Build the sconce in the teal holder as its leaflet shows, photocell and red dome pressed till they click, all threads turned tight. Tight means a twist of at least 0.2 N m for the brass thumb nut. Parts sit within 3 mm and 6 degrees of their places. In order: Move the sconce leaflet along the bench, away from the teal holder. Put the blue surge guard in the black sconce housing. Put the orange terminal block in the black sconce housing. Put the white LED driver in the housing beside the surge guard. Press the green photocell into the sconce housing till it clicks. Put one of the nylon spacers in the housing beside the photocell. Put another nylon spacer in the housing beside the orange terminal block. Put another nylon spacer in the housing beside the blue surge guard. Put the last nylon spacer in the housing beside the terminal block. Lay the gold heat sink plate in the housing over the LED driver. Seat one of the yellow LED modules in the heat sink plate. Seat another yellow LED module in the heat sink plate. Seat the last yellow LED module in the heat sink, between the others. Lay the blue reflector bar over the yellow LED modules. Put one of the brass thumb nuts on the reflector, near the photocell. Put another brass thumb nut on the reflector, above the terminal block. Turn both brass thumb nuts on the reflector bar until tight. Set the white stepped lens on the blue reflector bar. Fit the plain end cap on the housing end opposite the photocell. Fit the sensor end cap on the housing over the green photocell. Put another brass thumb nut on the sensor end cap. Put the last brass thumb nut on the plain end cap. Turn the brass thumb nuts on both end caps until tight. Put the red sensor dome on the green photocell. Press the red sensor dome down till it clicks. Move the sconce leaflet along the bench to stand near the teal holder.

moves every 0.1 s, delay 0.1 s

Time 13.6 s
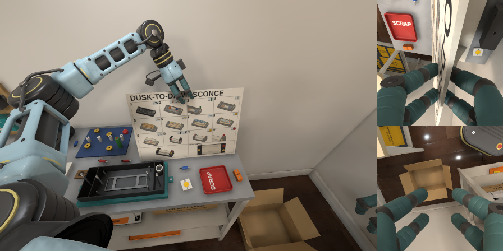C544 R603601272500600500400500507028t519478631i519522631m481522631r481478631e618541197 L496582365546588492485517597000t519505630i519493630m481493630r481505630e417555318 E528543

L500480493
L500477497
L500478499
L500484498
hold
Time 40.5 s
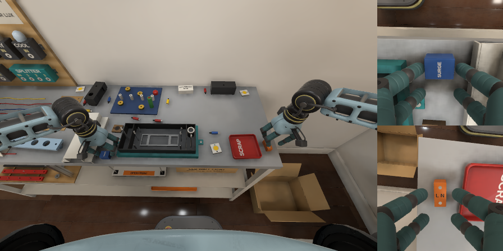C555 R577630318501600500400501490029t519478631i519522631m481522631r481478631e620550259 L418640312500600500400500500036t519526631i519474631m481473631r481526631e375559255 E500555

hold
Lt500501500i500498501m500503501r500497501
Lt500502500m500504501r500496500
Lt500498500i500502500m500501500r500498500
Lt500492498i500511497m500507497r500492497
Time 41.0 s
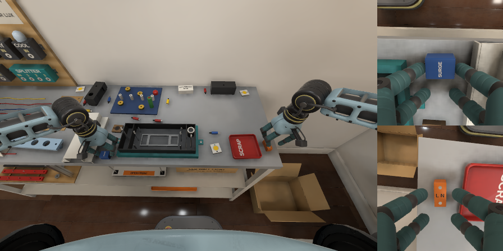C555 R577630318501600500400501490029t519478631i519522631m481522631r481478631e620550259 L418640312500600500400500500034t519525631i519475631m481480631r481519631e375559255 E500555

Lt500487496i500518494m500514494r500485494
Lt500486495i500521492m500517493r500483493
Lt500487496m500512495r500489495
Li500521493m500506498r500494498
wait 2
R501507500
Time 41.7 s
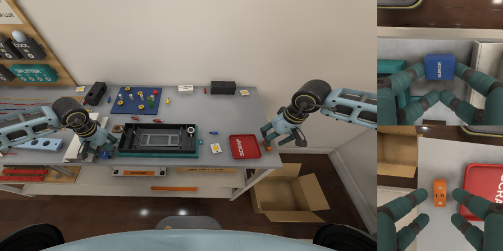C555 R577630318501600500400501490029t519478631i519522631m481522631r481478631e620550259 L418640312500600500400500500028t519522630i519477631m481493626r481506626e375559255 E500555

R501514500500500501500
R501520500
R500521499
R500519499
R500516499
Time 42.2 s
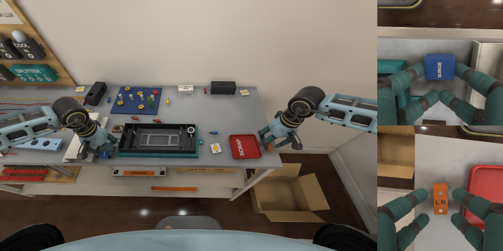C555 R577636318500600500400500491029t519478631i519522631m481522631r481478631e619551261 L418640312500600500400500500028t519522630i519477631m481493626r481506626e374559255 E500555

R500510499
hold
hold
hold
Rt500506500i500494500m500494500r500506500
Rt500503500i500498500m500498500r500502500
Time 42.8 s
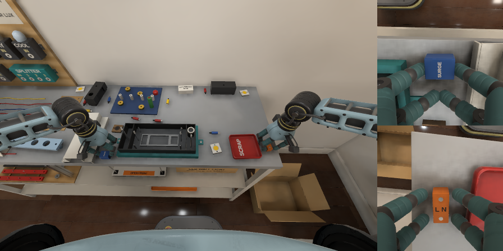C555 R577640318500600500400500490028t519478631i519522631m481522631r481478631e619552262 L418640312500600500400500500028t519522630i519477631m481493626r481506626e374559255 E500555

Rt500505498i500492498m500492498r500508498
Rt500505500i500495500m500495500r500505500
hold
Rt500501500i500499500m500499500r500501500
Rt500504498i500492497m500492497r500508497
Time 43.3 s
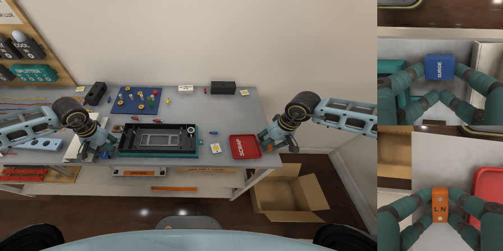C555 R577640318500600500400500490017t519484632i519517631m481517631r481483631e619552262 L418640312500600500400500500028t519522630i519477631m481493626r481506626e375559255 E500555

Rt500508496i500485494m500486494r500514494
Ri500485494m500485494r500515494
Rm500486494r500514494
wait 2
R500488499 L500488499
R500475500500499500500 L500476500
R496459500500493500500 L501461500
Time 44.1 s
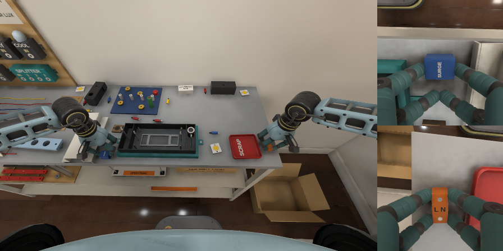C555 R577639318500600500400500490015t519484630i519515630m481515630r481484630e619552262 L418639312500600500400500500028t519522630i519477631m481493626r481506626e374558255 E500555

R491451499500484500500 L502451500500504500500
R484450499500469500500e499485500 L507444500500517500500
R478456499500456500500 L513444502500531500500
R473466499500448500500 L519455503499543500500
R471475500500445500500 L523469504499550500500
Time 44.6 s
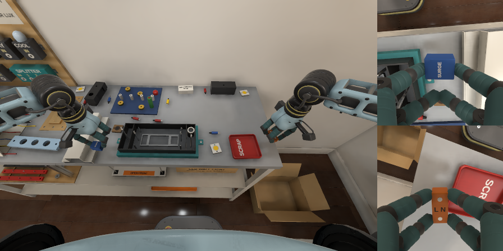C555 R573621318500600501408500461015t519484630i519515630m481515630r481484630e619548260 L420619313500600501401500516028t519522630i519477631m481493626r481506626e373555253 E500555

R471482499500445500500 L524482504499553500500
R471486499500445500500e488490518 L524490503500554500500e507495521
R472489499500445500500e488490518 L524494503500554500500e509495520
R472491499500444500500e487492519 L524496503500554500500e510496519
R472492499500444500500e486493519 L524496503500554500500e510497520
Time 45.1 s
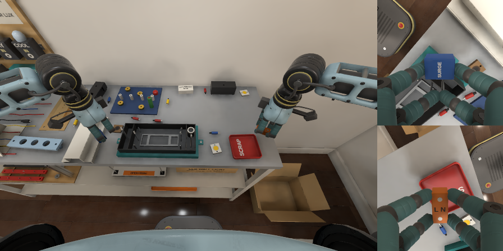C555 R560612318500600500465500406015t519484630i519515630m481515630r481484630e615543266 L430611315500600500440500580028t519522630i519477631m481493626r481506626e376552260 E500555

R471492499500444500500e485493519 L524497503500554499500
R471492499500445501500 L524497503500554499500
R471492499500445501500 L524497503500554499500
R472492499500445501500 L524497503501554500500
R473492499501448500500 L524497504501554500500
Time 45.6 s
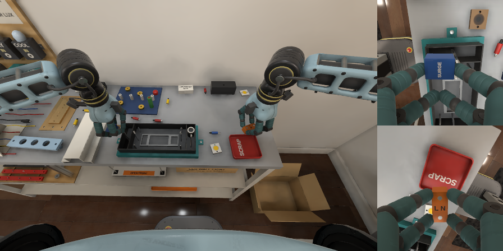C555 R548609318500600500545500411015t519484630i519515630m481515630r481484630e609540274 L440609316500600499515501599028t519522630i519477631m481493626r481506626e381551268 E500555

R481495499501463500500 L524497504501554500500
L524497503500554499500e513497517
R498499499500494501500 L524496503500553499500e513496516
L524496503501553499500e514496516
L524497503501554500500
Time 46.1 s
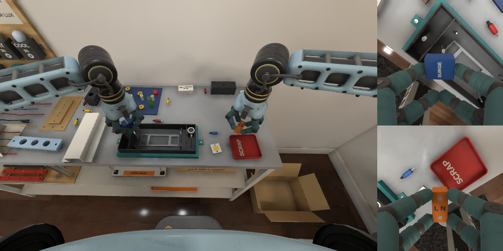C555 R541607318500600500582500442015t519484630i519515630m481515630r481484630e605540278 L450609318500600500582500558028t519522630i519477631m481493626r481506626e387551276 E500555

R500499499 L524497503501554500500
L523497503500554500500
L524496504500554499500
L524496504500554499500
L524497503501554499500
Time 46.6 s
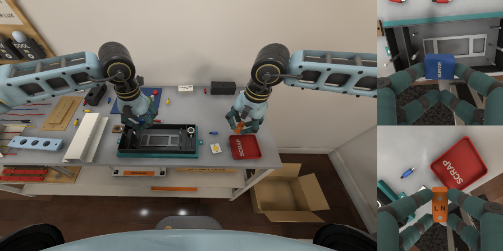C555 R541607318500600500582500442015t519484630i519515630m481515630r481484630e605540278 L460607320500600500598500482028t519522630i519477631m481493626r481506626e394551283 E500555

L523498503501554500500
L523498503501554500500e519496513
Re498498501 L524501503500554500500
L524506503500553499500
L523520503500551499500
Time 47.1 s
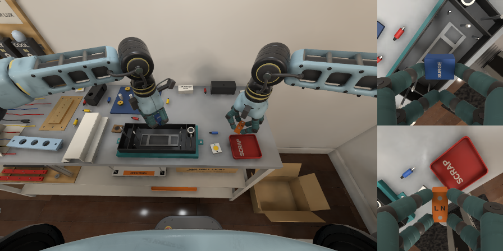C555 R541607318500600500582500442015t519484630i519515630m481515630r481484630e605540278 L471606322500600500555500417028t519522630i519477631m481493626r481506626e402550289 E500555

L520535503501546499500
L513549502501532499500
L506555500
L501552499
L500543498501501500500
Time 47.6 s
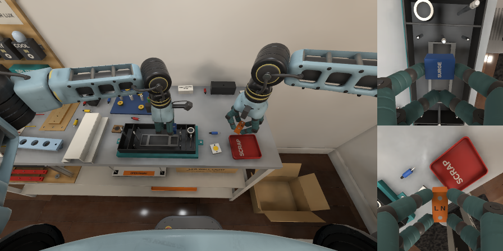C555 R541607318499600500582500442015t519484630i519515630m481515630r481484630e605539278 L478622324501600499500499400028t519522630i519477631m481493626r481506626e408556293 E500555

L499528498
hold
hold
hold
hold
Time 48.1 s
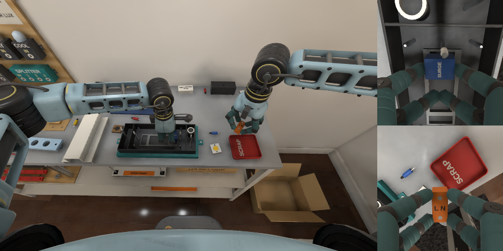C555 R541607318499600500582500442015t519484630i519515630m481515630r481484630e605539278 L478633323500600500499500400028t519522630i519477631m481493626r481506626e410562293 E500555

L499500498502501499500t500488497i500522492
L498500496504502498500
L498500496504502498500
hold
hold
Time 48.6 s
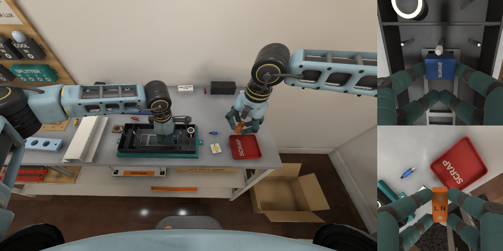C555 R541607318499600500582500442015t519484630i519515630m481515630r481484630e605539278 L478633323502600504497504400028t519522631i519478631m481493626r481506626e408562292 E500555

hold
L500500499
L500502499
L500504499500501501500
L500506500
L500506500
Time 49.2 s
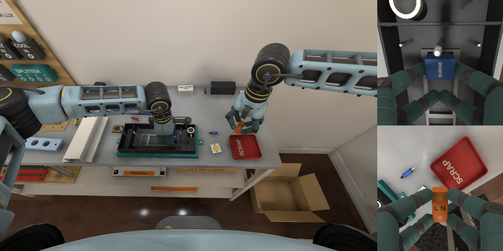C555 R541607318499600500582500442015t519484630i519515630m481515630r481484630e605539278 L478634323502600504496504400028t519522631i519478631m481493626r481506626e408562292 E500555

L499506499
L499506499
L499506499
L500506499
L500504499
